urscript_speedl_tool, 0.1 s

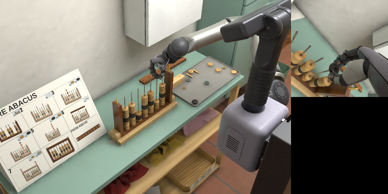R 48 872 1119, 0 100 0, -69 0 72, 21, tips 13 22 104, 20 57 105, 5 56 105, -9 35 50. Base. Camera 1086, 0 66 75, 100 0 0

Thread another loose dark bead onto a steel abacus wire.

speedl(in_tool([0.000, -0.005, 0.041, 0.00, 0.00, 0.00]), a=5)
rq_move(235)
set_thumb([0.000, 0.000, 0.000])
set_index([0.000, 0.000, 0.000])
set_middle([0.000, 0.000, 0.000])
set_ring([0.000, 0.000, 0.000])
set_base([0.000, 0.000, 0.00])
